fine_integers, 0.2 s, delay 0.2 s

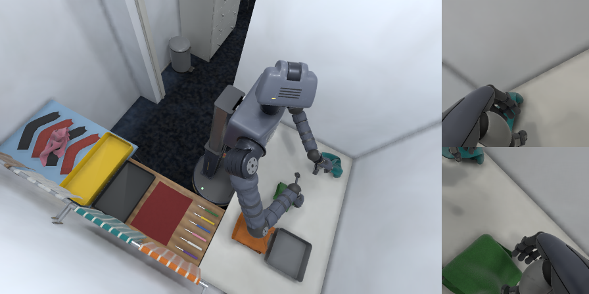R 462 -49 878, -13 -3 -99, 97 20 -14, 50, tips 15 14 124, 21 79 125, 4 79 125, -13 80 121, -28 82 109. L 574 231 887, 24 8 -97, -92 -31 -26, 28, tips 15 -25 125, 21 -69 125, 4 -68 125, -12 -68 122, -27 -71 109. Base. Camera 48 -497 2085, -10 38 -92, 85 51 12
46247,-4893,87765,-19225,-23688,1643,5040,1482,1374,12447,2113,7927,12498,373,7900,12509,-1277,8014,12142,-2758,8165,10908,57410,23144,88728,-23746,17051,-2247,2836,1496,-2508,12455,2075,-6852,12507,401,-6837,12516,-1229,-6840,12183,-2724,-7083,10903,0,0,0

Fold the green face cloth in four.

46412,-6140,87815,-15869,-26117,1950,5041,1534,1297,12469,2115,7909,12497,369,7898,12511,-1277,7961,12136,-2733,8187,10965,57433,23156,88748,-23745,17047,-2242,2829,1491,-2454,12409,2077,-6834,12503,399,-6830,12519,-1297,-6791,12164,-2795,-7034,10901,-4,-1,1
